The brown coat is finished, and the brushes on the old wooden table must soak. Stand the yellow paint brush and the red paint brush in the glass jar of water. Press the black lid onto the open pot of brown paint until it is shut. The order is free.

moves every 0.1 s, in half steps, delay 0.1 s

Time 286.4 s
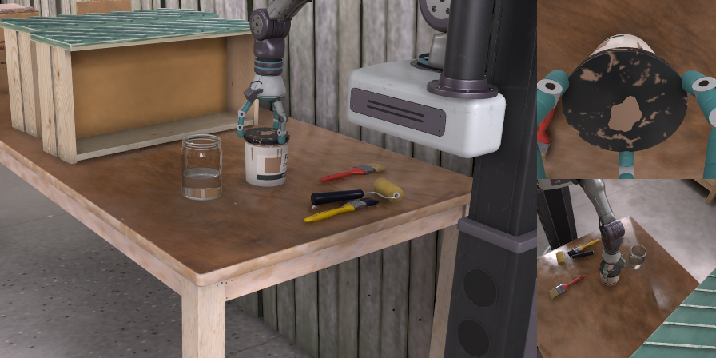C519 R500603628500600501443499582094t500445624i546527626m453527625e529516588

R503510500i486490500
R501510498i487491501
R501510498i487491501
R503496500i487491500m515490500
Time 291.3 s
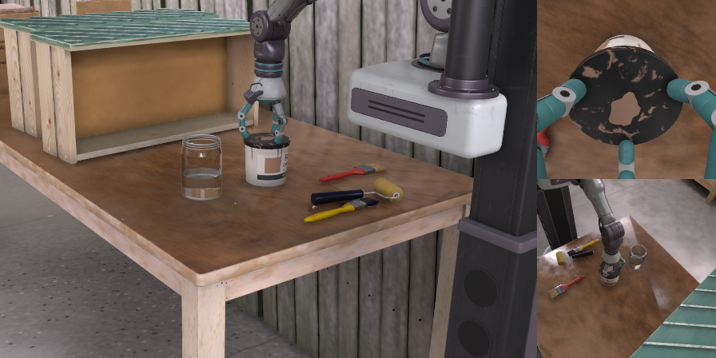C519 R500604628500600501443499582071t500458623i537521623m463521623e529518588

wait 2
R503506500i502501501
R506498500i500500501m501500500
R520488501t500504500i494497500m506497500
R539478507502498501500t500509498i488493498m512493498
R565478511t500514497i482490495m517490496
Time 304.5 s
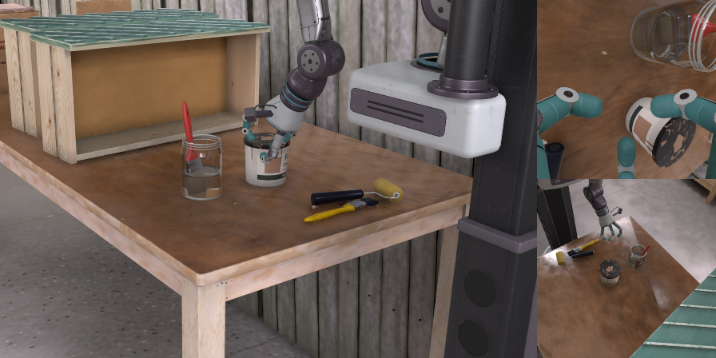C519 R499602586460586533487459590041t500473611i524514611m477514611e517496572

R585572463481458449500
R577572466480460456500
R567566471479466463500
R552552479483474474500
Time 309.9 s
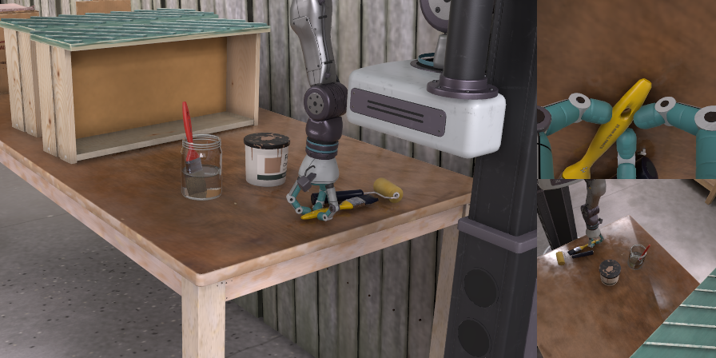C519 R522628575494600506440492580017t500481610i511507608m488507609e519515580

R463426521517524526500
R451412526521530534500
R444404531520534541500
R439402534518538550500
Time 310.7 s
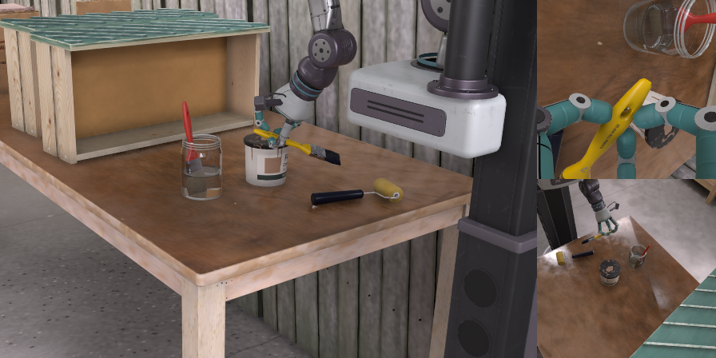C519 R501594587456581538494455589017t500481610i512507608m488507609e520490571

R435408539504528572500i495496497m505496496
R435414541502524574500i495496497m505496496
R436424540500520577500i495496496m505496496
R440438538498514572500i495495496m505496496
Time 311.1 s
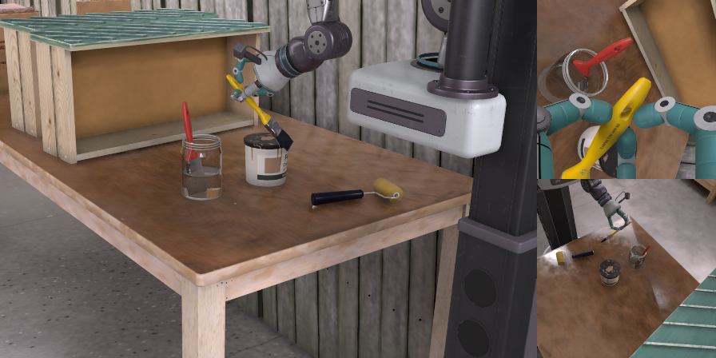C519 R483571596430545556542462583017t500481610i511507608m488507609e519488569

R447452536499508565500i496495496m505496496
R458466530500504555500i496495496m505496496
R469478523499502544500i496495496m505496496
R481490518498500530500i496495496m505496496
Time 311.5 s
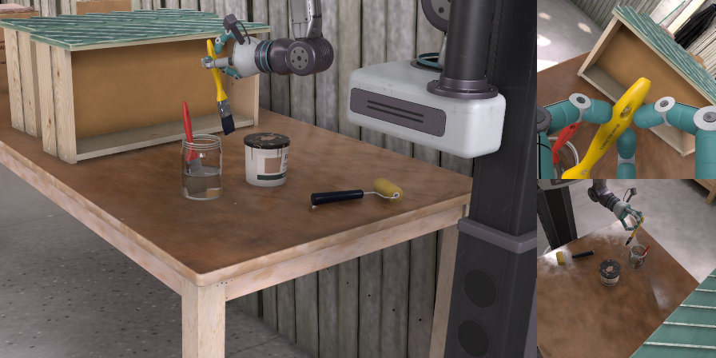C519 R472560603422514561559487580017t500481610i511507609m488507609e516496570

R491496511500500518500t500509495i496495496m505495496
R498498506501500508500i496495496m505495496
R502498501500500503500i496495496m505495496
Ri496495496m504495496
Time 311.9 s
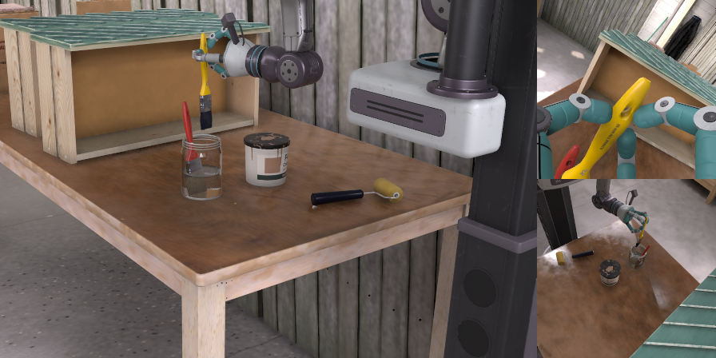C519 R467557606421499561561500579017t500481610i511507609m488507609e515501571

Ri496495496m504495496
Ri496495496m504495496
Ri496495496m504495496
R504500501i496495496m504495496
Ri496495496m504495496
R504498501i496495496m504495497
R504498501i496495496m504495497
Ri496494496m504495497
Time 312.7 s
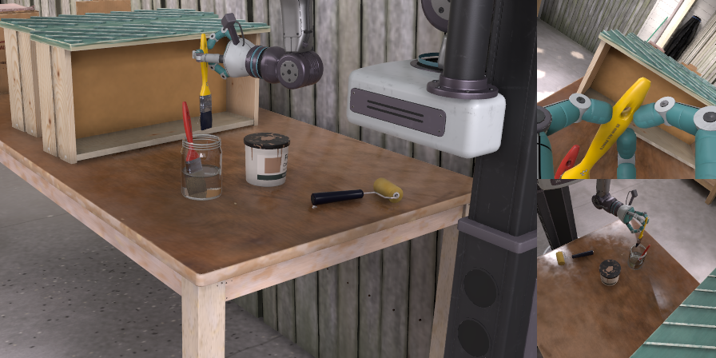C519 R468557606421499561561500579017t500481610i511507609m488507609e515501571

Ri496494496m504495496
R506500500502500504500i496494496m504495496
R510504498505500507500i496494496m504495496
R512514495509500508500i496494496m503495497
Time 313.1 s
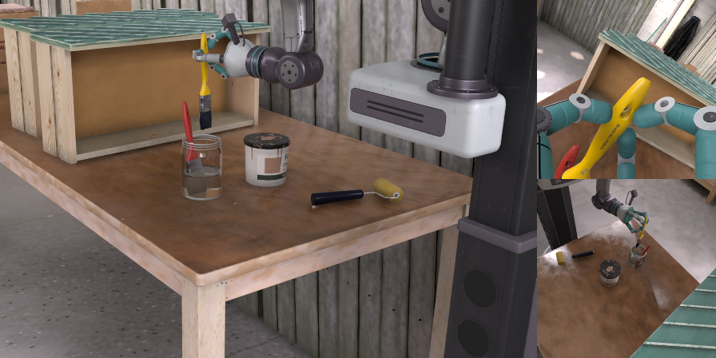C519 R468557606421498561561500579017t500481610i511507609m488507609e515502571

R514528493511500509500i496494496m503495497
R511542496508500509500i497494496m503495497
R508554499i497494496m503495497
R508562499502500501500i497494496m503495497
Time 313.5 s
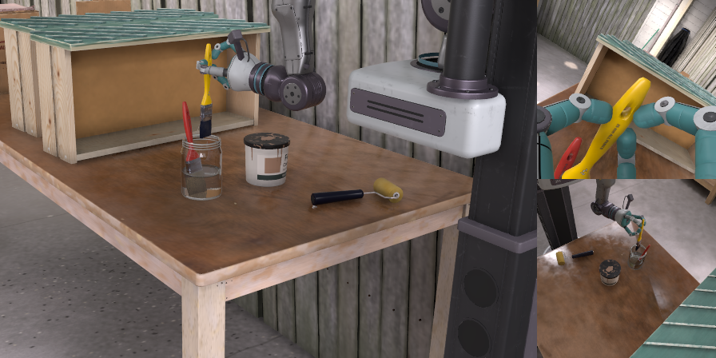C519 R470562605421490561561499579017t500481610i511507609m488507609e513512573

R508566499i497494496m503495497
R508566499i497494496m503495497
R508564499502500501500i497494496m503495497
R508556499i497494496m503495497
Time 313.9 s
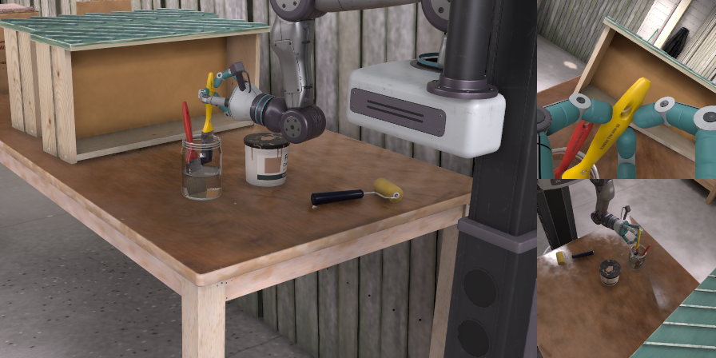C519 R471578605422488561562499579017t500481610i511507609m488507609e513527573

R508546499500500503500i497494496m503495497
R507532498i497494496m503495497
R507520498i497494497m503495498
R504510498500500500500t500505498i498497499m501497499
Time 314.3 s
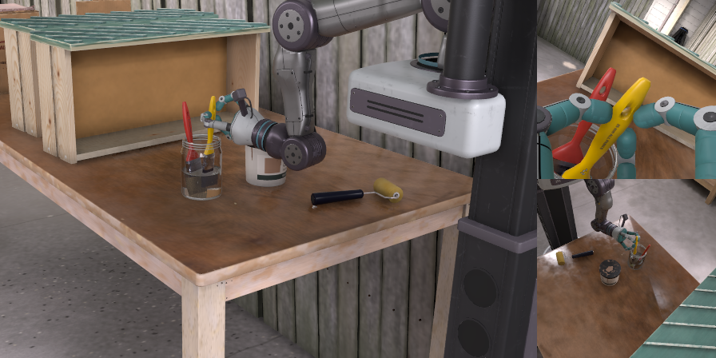C519 R472588605422486561562499578017t500481610i511507609m488507609e515539572

R503502500t500499500i499500500m501500500
R503496500t500498500i502501500m498501500
R503492500t500496500i504502500m496502500
R503492500t500493500i509505501m491505501
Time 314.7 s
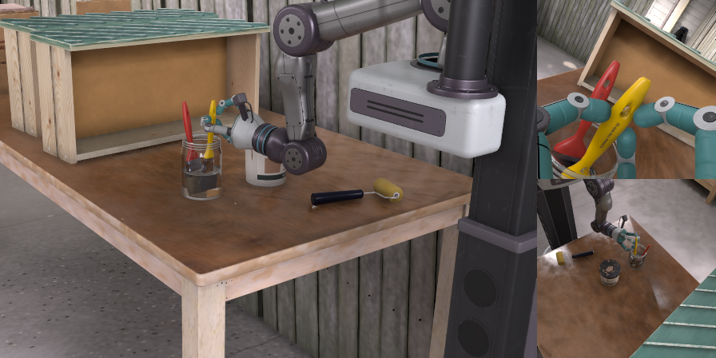C519 R472589605422486561562499578018t500480610i511507609m488507609e515540572

R504492501t500493501i509505501m491505501
R504494501t500497501i507504502
Rm497502501
Ri502501501
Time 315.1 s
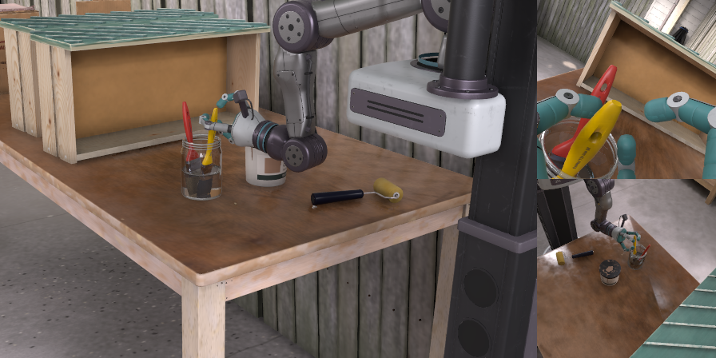C519 R472588605422486561562499578036t500473611i520511610m479512610e515539572

Rt500501500
hold
R503494500
R504486498498500496500
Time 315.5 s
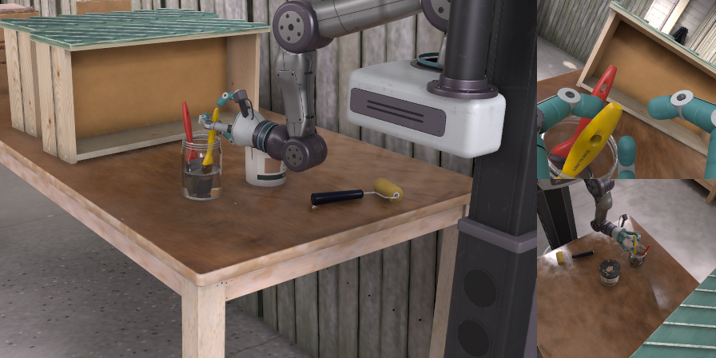C519 R472588605422486561562499578037t500474611i522512611m478513611e515539572

R507474495492500491500i501501500m499501500
R511460494488500484500t500499500
R516446490486500483500t500496500i504502500m496502500
R518436489488500484500
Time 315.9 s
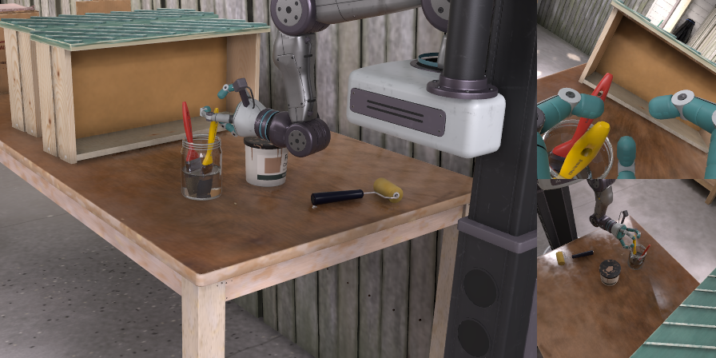C519 R473583604422495562562499579038t500474611i522513611m478513611e513529573

R518432489491500489500t500494502i509505506m491505506
R516430490t500492506
R512434492498500499500t500494505i508505508m492505508
R511442494t500491509i507504508m493504508
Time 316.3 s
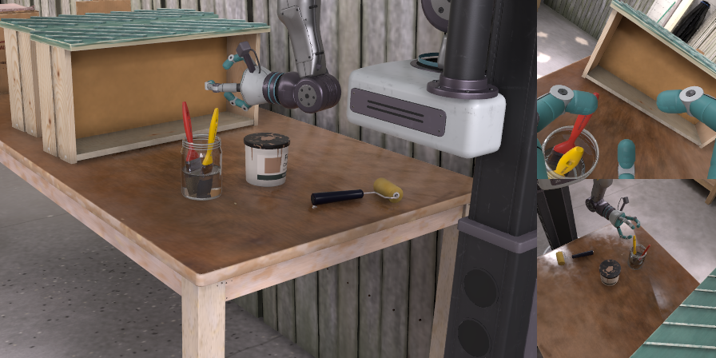C519 R476571601422506562562499579050t500469612i528516614m472516614e514509573

R510454495t500493506i508504506m492504506
R507468498t500485506i516509504m485509504
R506482500t500477502i523513501m477513501
Rt500474501
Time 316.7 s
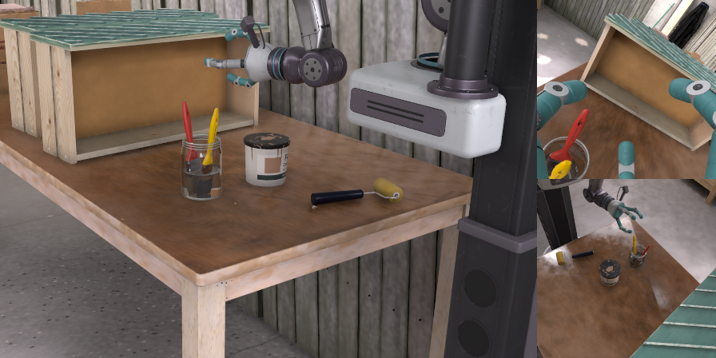C519 R478559600422507562562499579076t500457622i540523623m460523623e516499571

hold
hold
Rt500497500
hold
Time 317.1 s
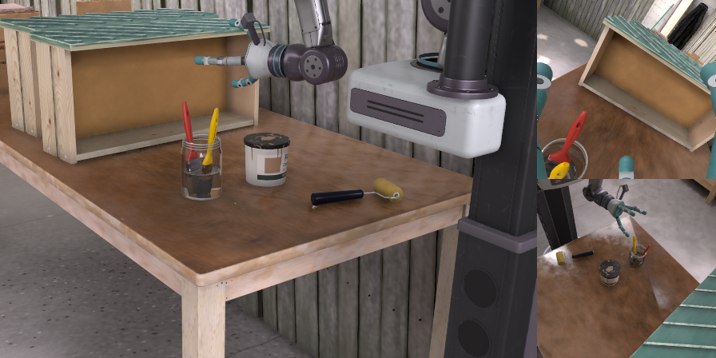C519 R478558600422506562562499579119t500432623i559534623m441534623e516498571

hold
Rt500501500
hold
hold
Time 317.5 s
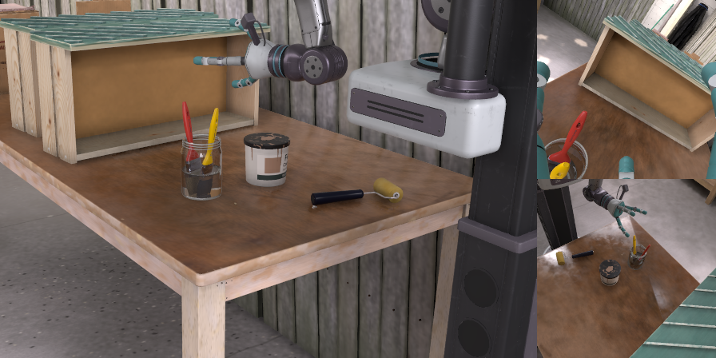C519 R478558600422506562562499579119t500431624i559534623m441534623e516498571

hold
hold
hold
hold
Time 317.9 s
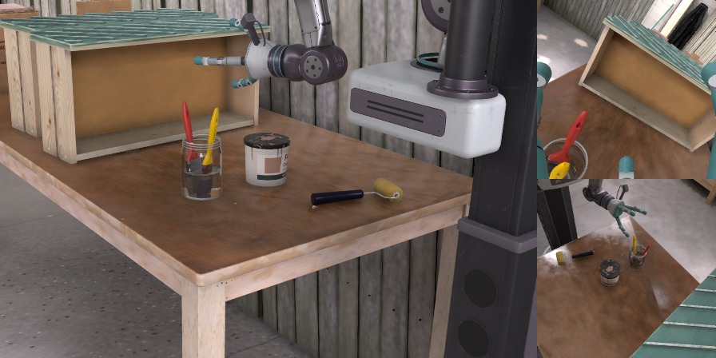C519 R478558600422506562562499579119t500432624i559534623m441534623e516498571

done
